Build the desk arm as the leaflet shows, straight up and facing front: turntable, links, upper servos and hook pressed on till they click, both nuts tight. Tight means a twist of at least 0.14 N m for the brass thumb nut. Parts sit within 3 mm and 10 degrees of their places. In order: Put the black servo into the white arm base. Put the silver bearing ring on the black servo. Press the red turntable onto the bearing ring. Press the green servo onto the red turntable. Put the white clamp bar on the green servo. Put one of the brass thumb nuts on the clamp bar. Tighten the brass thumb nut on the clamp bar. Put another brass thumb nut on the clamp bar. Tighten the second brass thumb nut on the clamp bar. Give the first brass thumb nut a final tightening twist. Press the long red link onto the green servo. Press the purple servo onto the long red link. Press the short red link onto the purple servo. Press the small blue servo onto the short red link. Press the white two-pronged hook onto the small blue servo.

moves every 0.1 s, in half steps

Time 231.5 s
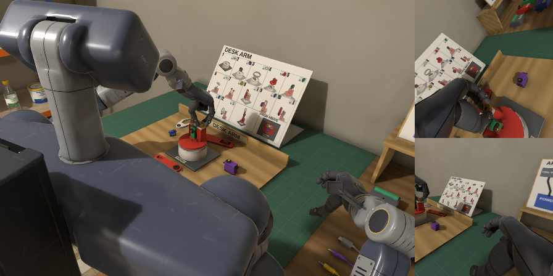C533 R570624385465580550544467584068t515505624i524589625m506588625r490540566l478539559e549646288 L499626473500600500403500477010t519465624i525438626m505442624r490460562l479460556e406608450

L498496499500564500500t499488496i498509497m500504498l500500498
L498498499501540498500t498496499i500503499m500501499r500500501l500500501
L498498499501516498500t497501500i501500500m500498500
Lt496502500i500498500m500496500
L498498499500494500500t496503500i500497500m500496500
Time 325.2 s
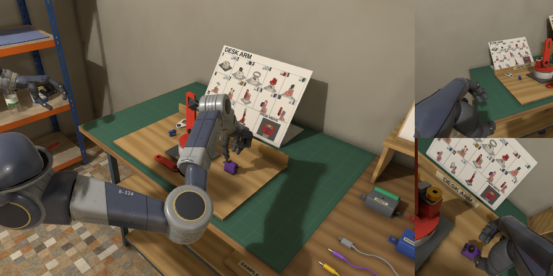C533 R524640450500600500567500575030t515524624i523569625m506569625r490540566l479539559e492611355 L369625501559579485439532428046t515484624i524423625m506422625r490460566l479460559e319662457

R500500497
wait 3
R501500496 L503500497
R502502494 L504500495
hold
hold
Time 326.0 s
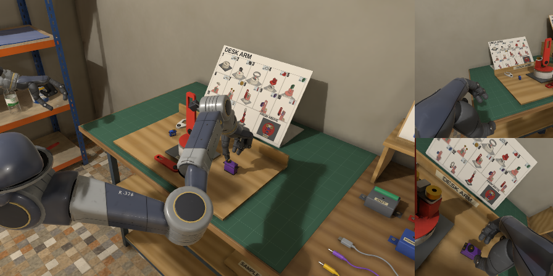C533 R524640450500600500567500574030t515524624i523569625m506569625r490540566l479539559e492611355 L370625501559579485439532428046t515484624i524423625m506422625r490460566l479460559e319662457

hold
R500510497
R501520498500498500500
R501526498
R500528497500500500500
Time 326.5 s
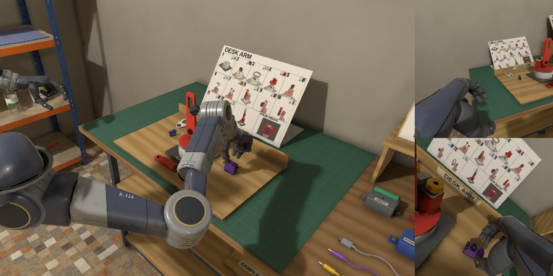C533 R524645450500600500566500575030t515524624i523569625m506569625r490540566l479539559e492613354 L370625501559579485439532428046t515484624i524423625m506422625r490460566l479460559e319662457

R498526496
R500524497
R500516497
R500510497
hold
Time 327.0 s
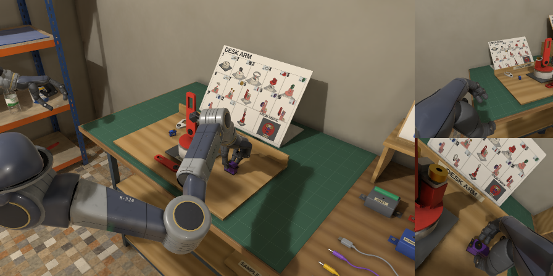C533 R524650450500600500566500575030t515524624i523569625m506569625r490540566l479539559e491616354 L370625501559579485439532428046t515484624i524423625m506422625r490460566l479460559e319662457

R500502497
hold
hold
Rt500503500i500497500m500497500
Rt500504500i500496500m500496500
Rt500504500i500496500m500496500
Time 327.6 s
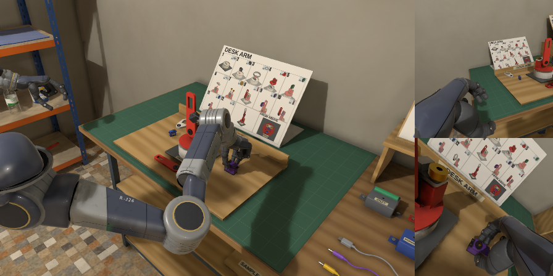C533 R524650450500600500566500575024t515527624i523566625m506566625r490540566l479539559e491617354 L370625501559579485439532428046t515484624i524423625m506422625r490460566l479460559e319662457

Rt500504500i500496500m500496500
Ri500496500m500496500
Rt500503500i500496500m500496500
Rt500499500i500495500m500496500
Rt500503499i500499499m500499499
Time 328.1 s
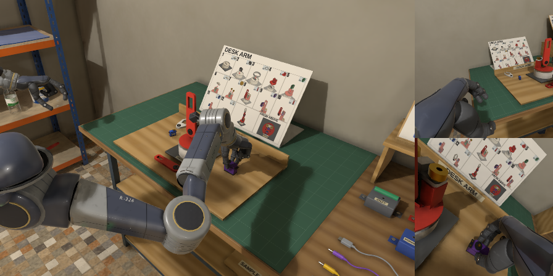C533 R524650450500600500566500575018t515528624i524561626m506561625r490540566l479539559e491616354 L370625501559579485439532428046t515484624i524423625m506422625r490460566l479460559e319662457

Rt501509498i499498499m500498499r500500498l500500498
Rt501516496i499496498m500496498r500500497
Rt501514496m500495498l501500497
Ri499493498m500493497r500500497
Rr500500497l501501498
Rl501501498
Rr500500497l500500498
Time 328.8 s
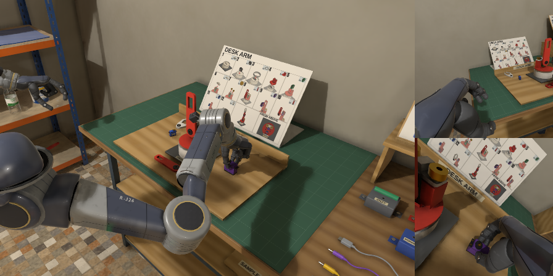C533 R524650450500600500566500575016t516531624i523562625m506562625r490540561l479540555e491617354 L370625501559579485439532428046t515484624i524423625m506422625r490460566l479460559e319662457

Rl500500498 Li500499500
Rr500501497l500500498 Lt515494501i500489500m500496501r500500501
Lt541472493i501467495m500480503r500500517l500501506
Rr500501498l500501498 Lt552450477i502446482m499456498r497473548l497494529
Lt535436460i502452477m498441484r493421546l487461544
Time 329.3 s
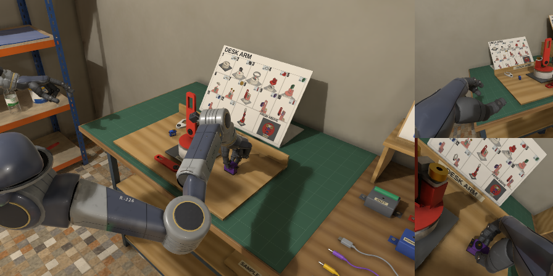C533 R524650450500600500566500575016t516531624i523562625m506562625r490541557l478541552e491617354 L370625501559579485439532428050t566448612i526378615m506389627r488449604l480458580e319662457

Lt503439456i501474483m498453480r493403514l479424523
Rr500501499l500501499 Lt486460470i500490491r496426483l484426495
Lt491483487i500494494m500490491r500477488l495461485
Lt496498500i497506506m500502501r501497497l500491493
Rr500502500 Lt497515510i491537523m499543518r501521512l501507506
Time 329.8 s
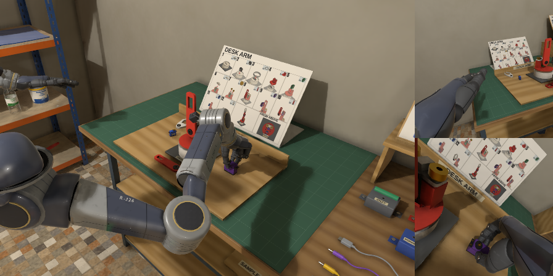C533 R524650450500600500566500575016t516531624i523562625m506562625r490542556l478542551e491617354 L370625501559579485439532428025t561400577i524365606m504356610r483365606l459383591e319662457

Lt487529514i491570527m500589503r504570509l507541514
Lt475540507i496579513m502592465r506591474l515572493
Lt468540496i499551501m503556453r505567453l516565465
Li500521497r503525455l519530458
Lt488515496i499504499
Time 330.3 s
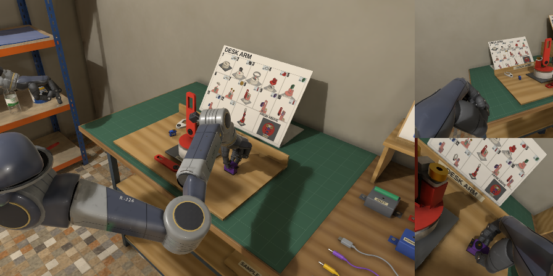C533 R524650450500600500566500575016t516531624i523562625m506562625r490544556l478542551e491617354 L370625501559579485439532428000t525451583i517446626m506457579r490459570l478461564e319662457

Lt494506497i500503499m500500495
R500498497 L500500500t497504498i500505499m500499495r500500498l500500497
R500494497 L496504520502492504500i501504499
R500488497 L492510543505484510500i501504499m500500499
R500480497 L486518569507478516500i500502500
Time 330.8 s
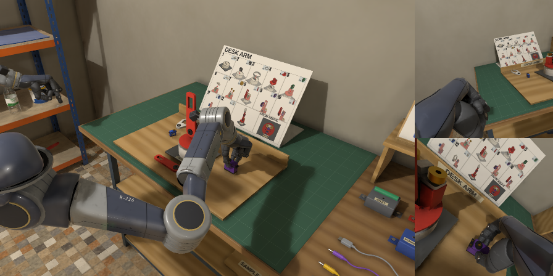C533 R524648450500600500566500575016t516531624i523562625m506562625r490544556l478542551e491616354 L368627509556583492443531424000t521456581i517452625m506456574r490460566l478461560e319662458

R498472496 L478524591509472523500
R492450494505508494500e505474497 L471528596511468527500
R484430491512518486500 L467528595513468532500
R473434485520530480500 L461528593516472537500e486480522
R460450482527536478500 L456528592518472541500e486480522
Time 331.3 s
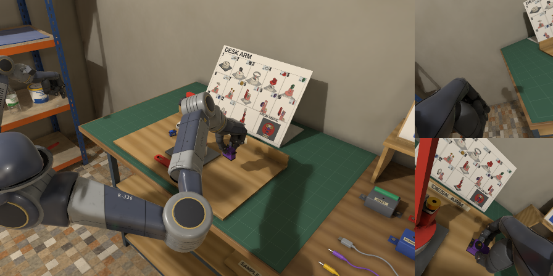C533 R520633448513599510577484562016t516531624i523562625m506562625r490544556l478542551e492611351 L358636537528595513457525413000t521456581i517453624m506456575r490460566l478461560e316657464

R454462480531538476500 L452526588519474545500e491480523
R452466480534540479500 L452520585521478549500e493480523
R450468479535538480500 L451514579523480551500e493480523
R448470477537536481500 L452506572523482553500
R448472477538536483500 L458496564522486555500
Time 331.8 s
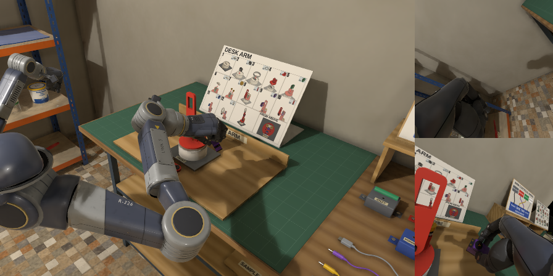C533 R507623443539586533586453520015t516531624i523562625m506562625r490544556l478542551e491616350 L343640560478592532463522410000t521456581i517453624m506456575r490460566l478461560e313651471

R449474480541534485500 L464488558522488555500
R449474480543532487500 L469482555523492553500
R452474480542530488500e493518552 L477476549523494553500
R460480485535524490500e495508546 L484474534518496544500
R471486488526516494500e490516536 L492478522513498532500
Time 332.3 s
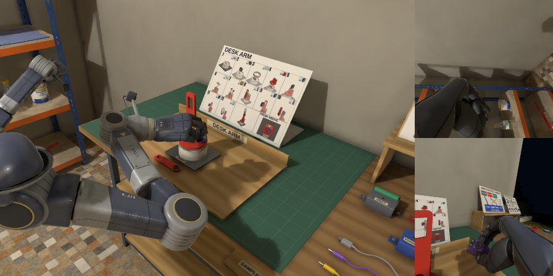C533 R495615440559564549579443478015t516531624i523562625m506561625r490544556l478542551e489622361 L334634574439566543459520411000t521456581i517453624m506456575r490460566l478461560e313645477

R475488492524512497500e463574537 L497478519512500526500
R477490491522512495500e442608540 L499480517512500526500
R468488491531516495500e426608547 L500470521513498534500
R455480494542518494500e412598557 L505458528518498547500
R449482501549518492500e412576557 L515448529521500552500
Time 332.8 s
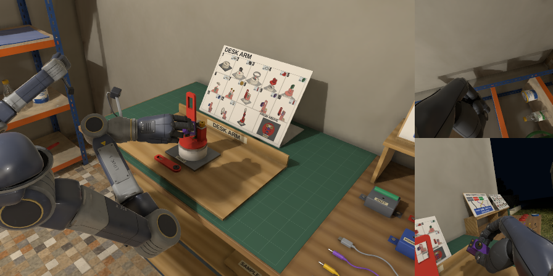C533 R486610438569544558572452450015t516531624i523562625m506561625r490544556l478542551e473646373 L334625581420534550453517413000t521456581i517453624m506456575r490460566l478461560e314641480

R449486514552518491500e423552553 L523444525523502553500
R456492531555514494500e425540549 L534440521523504553500
R464498543555510494500e424536540 L544440516523504553500
R473504548555508494500e428530533 L552436510523502553500
R481506550555504494500e434522531 L560436506524504552500
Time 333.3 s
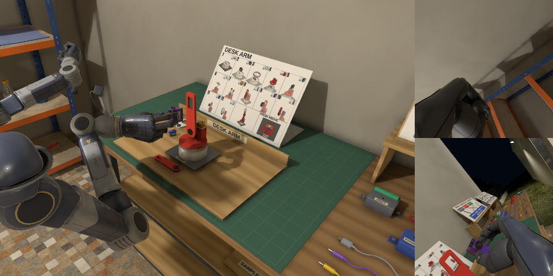C533 R476608450577508563563482425015t516531624i523562625m506561625r490544556l478542551e452657386 L346606587418480553445509417000t521456581i517453624m506456575r490460566l478461560e316633487

R497506550546502495500e451512527 L570438501527506552500
R511504546534500497500e469502521 L576440497527504552500
R517500535520498498500e480498517 L584442490527504552500
R521500525e491496513 L588446483527506549500
R515500513503500500500 L590450477526506546500
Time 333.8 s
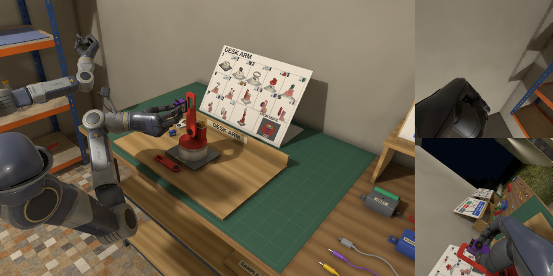C533 R480608461577493563563497422015t516531624i523562625m506561625r490544556l478542551e443659391 L370588585442432545438501421000t521456581i517453624m506456575r490460566l478461560e322624493

L594454472528506545500e531464519
L595460468529506543500e533464517
L594466464529506540500e532468514
L593472461527508539500
R500498497 L594474457529508537500
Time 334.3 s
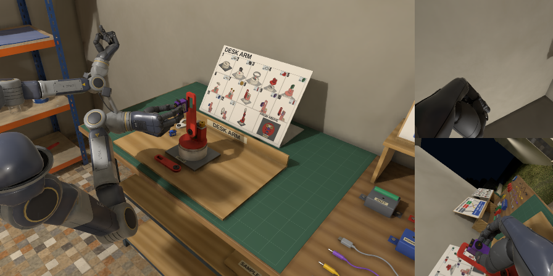C533 R480608461577492563563498422015t516531624i523562625m506561625r490544556l478542551e444658391 L398578576477406525434496425000t521456581i517453624m506456575r490460566l478461560e330615497

L594480451530506536500
L594484448530506536500
L592488447531508534500
L589492444532508533500
L589496439531508532500
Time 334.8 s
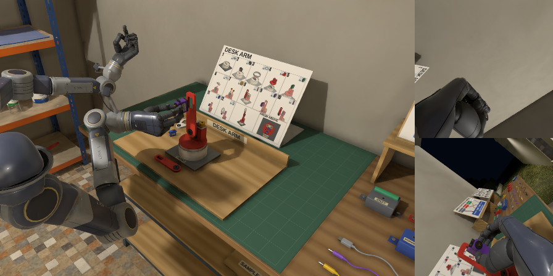C533 R480608461577492563563498422015t516531624i523562625m506561625r490544556l478542551e444658391 L425575561510401495431496428000t521456581i517453624m506456575r490460566l478461560e340609499

L588500436531508532500
L585506433534510531500
L583510434535510530500
L579514431534510528500
L578516427534510528500
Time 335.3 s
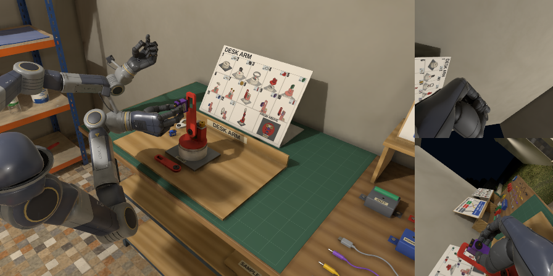C533 R480608461577492563563498422015t516531624i523562625m506561625r490544556l478542551e444658391 L450579541535414463425498434000t521456581i517453624m506456575r490460566l478461560e350603499

L575522424536510528500
L573524423538512527500
L570530423538512527500
L567532421540512526500
L563536420540514526500
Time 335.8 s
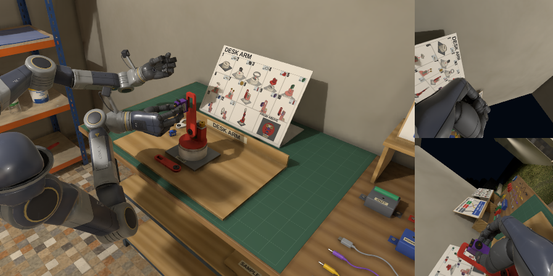C533 R480608461577492563563498422015t516531624i523562625m506561625r490544556l478542551e444658391 L470588519547445431418501443000t521456581i517453624m506456575r490460566l478461560e362597497

L560540420542514528500
L556544419546514526500
L553546416547516524500
L549550418546518526500
L543552421549518526500
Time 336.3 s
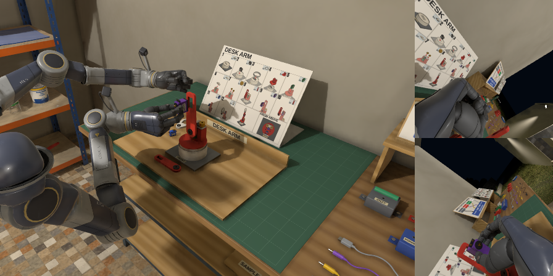C533 R480608461577492563563498422015t516531624i523562625m506561625r490544556l478542551e444658391 L485604497543492410410501457000t521456581i517453624m506456575r490460566l478461560e376591491

L536544433544516522500
L526534448537514518500
L515526460529510512500
L509518471520506507500
L504510483512504505500
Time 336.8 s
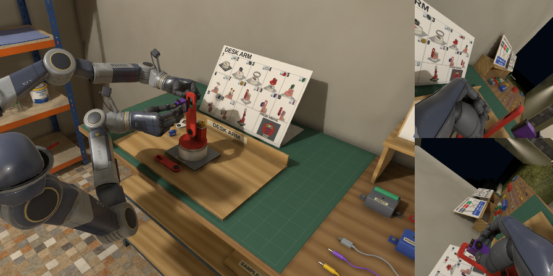C533 R480608461577492563563498422015t516531624i523562625m506561625r490544556l478542551e444658391 L491613486532523408406500467000t521456581i517453624m506456575r490460566l478461560e385587484

hold
L498500493
hold
hold
R506500502501500498500 L500502479
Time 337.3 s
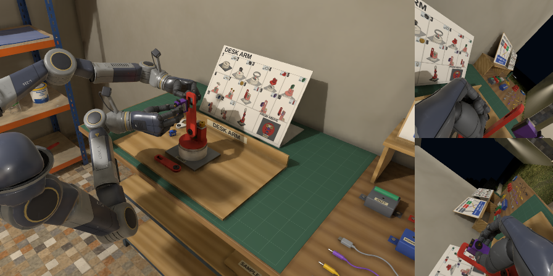C533 R480608461577492563563498422015t516531624i523562625m506561625r490544556l478542551e444658391 L491613486532524408405500467000t521456581i517453624m506456575r490460566l478461560e386586484

R515500510502502494500 L501506456
R517500511502502494500 L501508449502502501500
R510500506 L502508454
R505500504 L503504466
R500502503499496502500 L499502476
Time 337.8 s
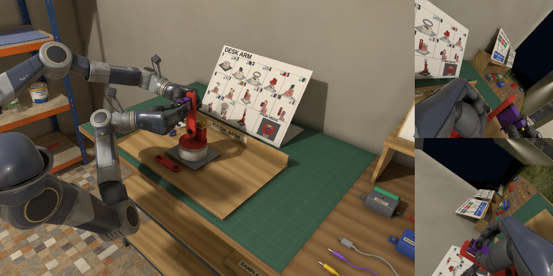C533 R483608464577489562562497422015t516531624i523562625m506561625r490544556l478542551e444657392 L492616475531525408405500468000t521456581i517453624m506456575r490460566l478461560e383581484

R500502500497492503500 L499502486
R504500495495488506500
R507496495494484508500
R507494495494484508500
R507496495495488506500
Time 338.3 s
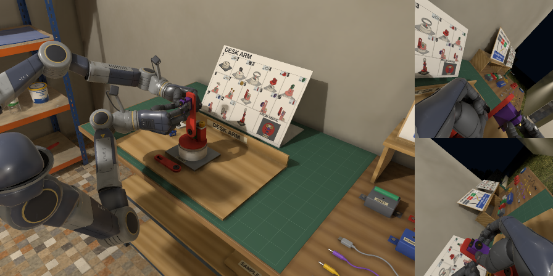C533 R484608464570497572572497430015t516531624i523562625m506561625r490544556l478542551e445659389 L492616474531525408405500468000t521456581i517453624m506456575r490460566l478461560e383581484

R505498497
R504498498
R504498501
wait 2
R501498496
hold
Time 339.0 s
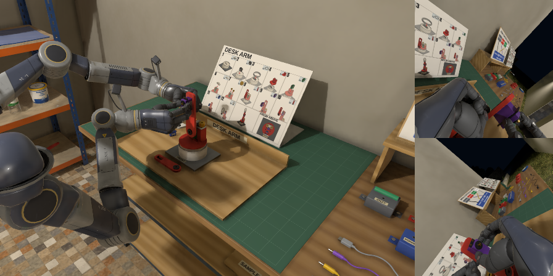C533 R485608465569498573573497431015t516531624i523562625m506561625r490544556l478542551e445659389 L492616474531525408405500468000t521456581i517453624m506456575r490460566l478461560e383581484

hold
hold
L498498496
L497498495
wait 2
R503500503501504498500
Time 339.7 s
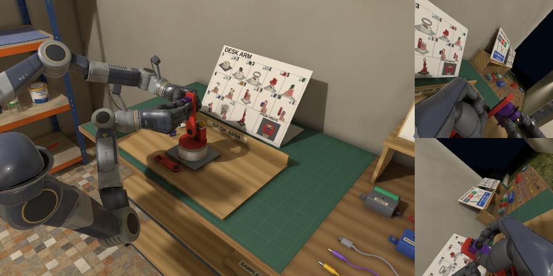C533 R485608465569498573573497431015t516531624i523562625m506561625r490544556l478542551e445659389 L492616474531525408405500468000t521456581i517453624m506456575r490460566l478461560e383580485

R508500509503506497500 Li500498501
R508500509
R508500506t500509498i500495499m499495499
Rt500503499i500498499m500498499
Rt500499500i500501500m500501500 Li500501500
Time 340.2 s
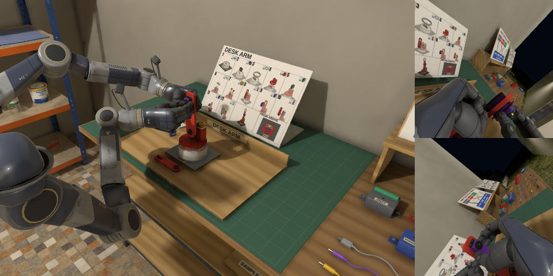C533 R487608467571497571571497429016t515531624i524562625m506562625r490544556l478542551e446658390 L492616474531525408405500468000t521456581i517451625m506456575r490460566l478461560e383580485

Rt500498500i500502500m500502500
Rt500497500i500504500m500504500
Rt500496500i500504500m500504500
Rt500497500i500504500m500505500r500499501l500499501
Rt500498500i500503500r500500503
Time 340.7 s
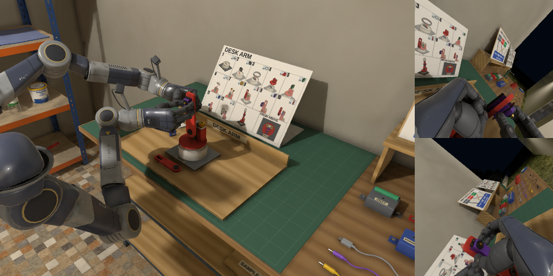C533 R487608467570497571571497429026t515526624i524567625m506567625r490543556l478542551e446658390 L492616474531525408405500468000t521456581i518453624m506456575r490460566l478461560e383580485

Ri500502500r500499504l501498505
Rt500499500r500498507l501499504
Rl501499506
Rr500499502
Rr500500502l500499503
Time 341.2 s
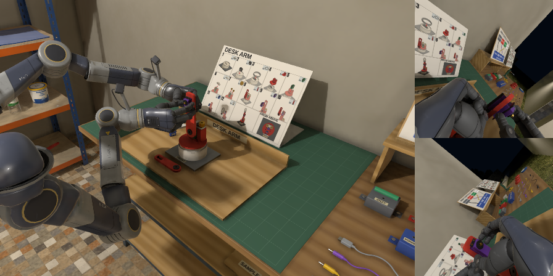C533 R487608467570497571571497429029t515525624i524569625m506569625r490541564l479539558e446658390 L492616474531525408405500468000t521456581i518453624m506456575r490460566l478461560e383580485

Rl500500502
R497498495
R483498480r500499501
R474500465502500501500
R500506460499500504500
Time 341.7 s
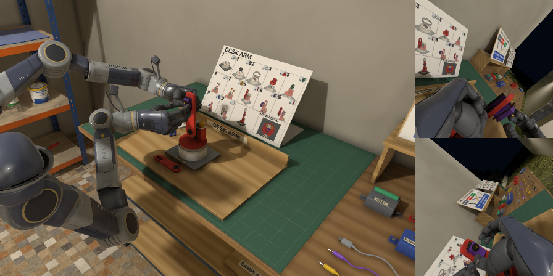C533 R484608463570497571571497430029t515525624i524569625m506569625r490540566l479539560e445659389 L492616474531525408405500468000t521456581i518453624m506456575r490460566l478461560e383580485

R527512465498498506500
R525510479
R511502493
R503498500
hold
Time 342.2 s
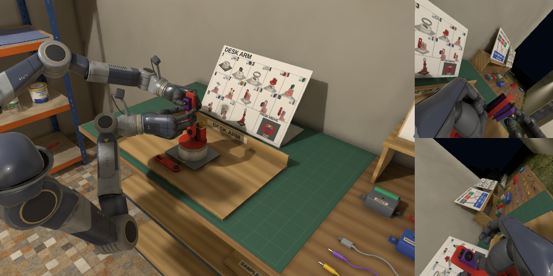C533 R488610460570499572572498430029t515525624i524569625m506569625r490540566l479539560e445661385 L492616474531525408405500468000t521456581i518453624m506456575r490460566l478461560e383580485

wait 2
R501500498 L498498499501500498500
R503500500 L498498499500502497500
R506500502 L497498497500502497500
R509500505 L497498495
R507500504 L494498492
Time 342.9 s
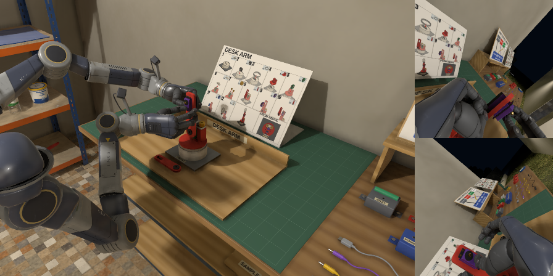C533 R489610461570499572572498430029t515525624i524569625m506569625r490540566l479539560e445661385 L491616474530524408405501469000t521456581i517453624m506456575r490460566l478461560e383581485

R506500502 L490498487
R504500501499500502500t499498501 L489498482
R506502502t498497501 L487498478
R506500502 L487500478
Rt498496501 L488500474
